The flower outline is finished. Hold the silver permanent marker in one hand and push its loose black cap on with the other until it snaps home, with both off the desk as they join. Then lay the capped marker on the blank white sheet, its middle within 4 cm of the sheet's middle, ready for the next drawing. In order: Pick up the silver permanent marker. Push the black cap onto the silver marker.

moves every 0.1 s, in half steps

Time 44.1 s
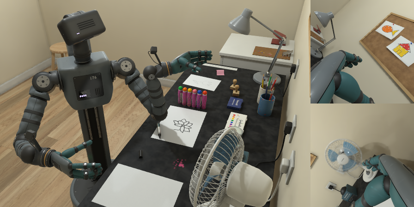C533 R444662421592497540540507409096t515488623i521606624m504606625r487607622l472604602e357693474 L546619506587492452454519413096t515512623i521394624m504394625r487393622l472396602e500693523

R499498502 L499500502
R499494502 L499494502
R499482502e503484500 L499482502e500484500
R497468503e503466500 L499468502e499468502
R497454503e501456498 L497456503e498458499
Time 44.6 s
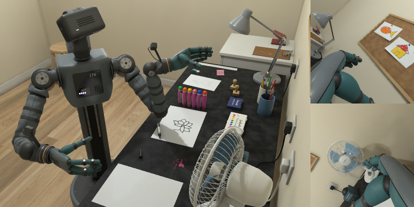C533 R444657421592498540540508409096t515488623i521606624m504606625r487607622l472604602e357689474 L546614506587492452454519413096t515512623i521394624m504394625r487393622l472396602e501689523

R499446502e502454494 L497446503e502450491
R499452502e504456495 L499452502e502454494
R500460503e503460500 L499458502e498460499
R500460503e503460500 L497460503e497462500
R499460502e503460500 L497460503e499462502
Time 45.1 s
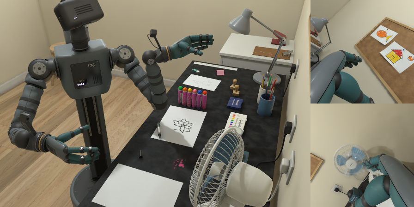C533 R444644421592498540540507409096t515488623i521606624m504606625r487607622l472604602e356677473 L546601506587492452454519413096t515512623i521394624m504394625r487393622l472396602e501676522

R497460503e503460500 L499460504e499462502
R497462503e503460500 L499462502e497464503
R499472502e505464504 L499472502e494472511
R499488502 L499486502
hold
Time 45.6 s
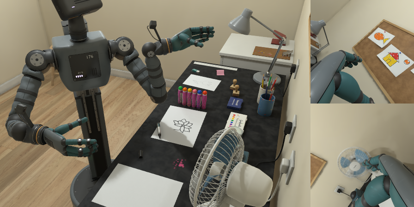C533 R444637421592498540540508409096t515488623i521606624m504606625r487607622l472604602e357668474 L546594506587492452454519413096t515512623i521394624m504394625r487393622l472396602e500668524

R499498502
hold
L497498503
hold
Lr500501500
Li501500500m501500500r500518501l500505503
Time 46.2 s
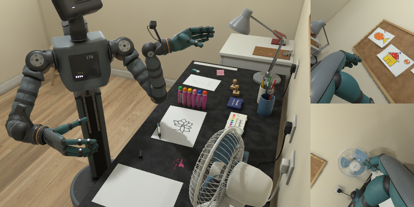C533 R444637421592498540540508409096t515488623i521606624m504606625r487607622l472604602e357668474 L546594506587492452454519413096t515512623i521394624m504394625r487394622l472396602e500668523

Li502500500r501547490l503533506
Lm502500500r502563461l507560489
Li502500500r502546449l507558460
Lr501519456l502531454
Lr501503480l501506468
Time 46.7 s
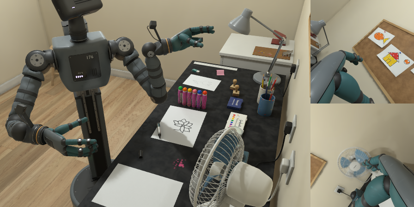C533 R444637421592498540540508409096t515488623i521606624m504606625r487607622l472604602e357668474 L546594506587492452454519413096t515512623i524395624m506394625r489460570l478462567e500668523

Lr501500494l500499489
Lr501500498l501500496
Rr500499500 Lr500500498
Ri501500500m501500500r500482501l500495503
Ri502500500r501452490l503467506
Rm502500500r502437461l507440489
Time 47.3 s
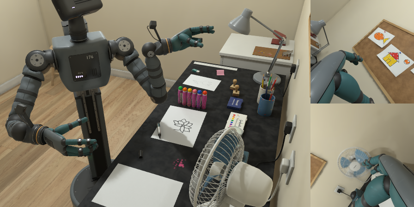C533 R444637421592498540540508409096t515488623i522605624m504606625r488596623l472601604e357668474 L546594506587492452454519413096t515512623i524395624m506394625r490460566l479461560e500668523

Ri502500500r502455449l507442460
Rr501481459l502469454
Rl501494468
Rr501500496l501501491
Rr501500498l501500498
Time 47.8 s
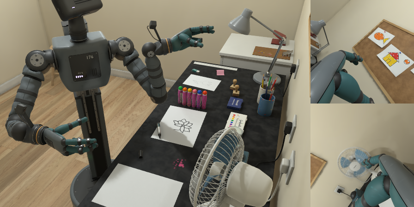C533 R444637421592498540540508409096t515488623i524605624m506606625r490540570l478539562e357668474 L546594506587492452454519413096t515512623i524395624m506394625r490460566l479461560e500668523

R500496503503500497500r500500498l500500498
R505488509510498490500r500500498l500500498
R511480515522496482500r500500498l500500498e504502501
R516470518536494472500r500500498e502502501
R516462521550490464500e506506502
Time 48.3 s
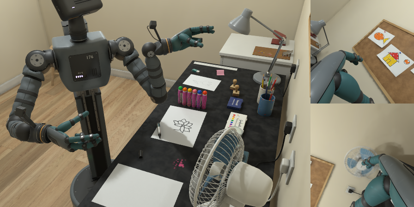C533 R447632423589478540544517412096t515488623i524605624m506606625r490540567l479539560e357668475 L546594506587492452454519413096t515512623i524395624m506394625r490460566l479461560e500668523

R516458521564486457500e511510506
R516460516576484451500e511510509
R512468507590480450500e511512509
R508480499602476449500e512514510
R510500490612474449500e511514512
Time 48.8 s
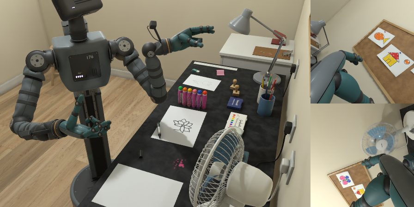C533 R450620425559420510573547450096t515488623i524605624m506606625r490540567l479539560e359672477 L546594506587492452454519413096t515512623i524395624m506394625r490460566l479461560e500668523

R516524484617472452500e511514512
R523550485622472455500
R529574493625472461500
R533592504624472465500
R537604518619476471500
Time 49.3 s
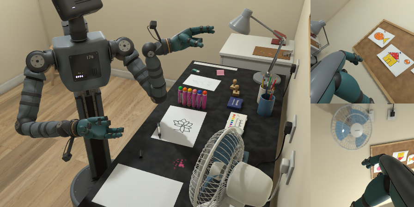C533 R456637418533441427594525523096t515488623i524605624m506606625r490540567l479539560e361675481 L546594506587492452454519413096t515512623i524395624m506394625r490460566l479461560e500668523

R539606535609480478500
R536600548599482483500
R529590553587486489500
R522572552570490493500
R516554544552492496500e501498498
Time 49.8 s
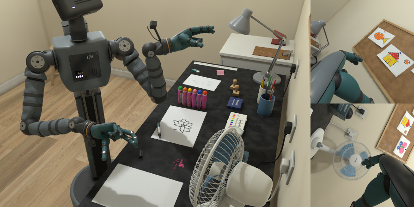C533 R466667430542514410590479538096t515488623i524605624m506606625r490540567l479539560e364679485 L546594506587492452454519413096t515512623i524395624m506394625r490460566l479461560e500668523

R509536533534494500500
R503516515517498501500
R499504504
hold
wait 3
R496498502
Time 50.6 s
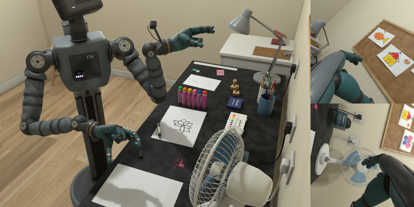C533 R468672434544528415589472536096t515488623i524605624m506606625r490540567l479539560e364678484 L546594506587492452454519413096t515512623i524395624m506394625r490460566l479461560e500668523

R493496502
hold
hold
R499500502
hold
R499498504t500505501i500492501m500495500 L498502499503502500500t500495501i500508501m500505500
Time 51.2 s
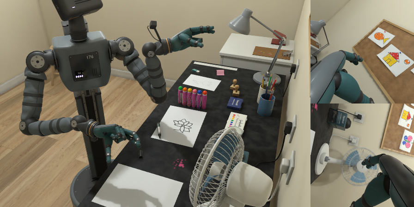C533 R467672434544528415589473536096t515488623i524605624m506606625r490540567l479539560e363678484 L546594506587492451453519414096t515512623i524395624m506394625r490460566l479461560e500668523

R497498510503500500500t500510501i500486501m500489500 L499508494510504500500t500490501i500514501m500511500
R496498515506500499500t500511501i500486501m500488500 L503514487518506500500t500489501i500514501m500512500
R493498521506498499500t500513500i500489500m500488500 L506522477527510499500t500487500i500511500m500512500
R495498525507498501500t500512500i500489500m500488500 L509526471533512498500t500488500i500511500m500512500
R496498527509500502500t500513500i500489500m500488500 L510530472534514497500t500487500i500511500m500512500
